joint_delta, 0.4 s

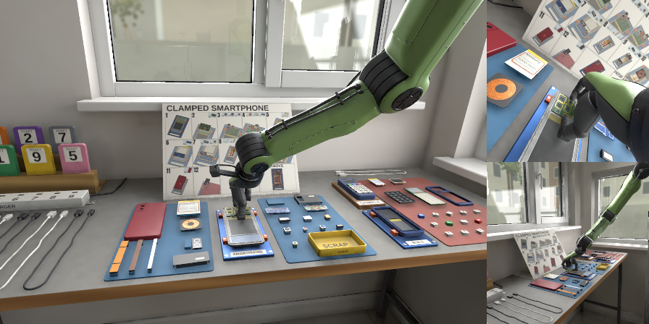R joints -15 38 74 -63 99, 282 -548 14, 0 0 -100, 0 -100 0, 24, tips 16 20 107, 17 73 108, 6 44 63, -10 43 56. Torso joints 843. Base. Camera 383 94 375, -16 -93 -32, -99 17 2

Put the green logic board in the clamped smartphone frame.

R501499497502499505t499496500i500504500m500500501r500499501
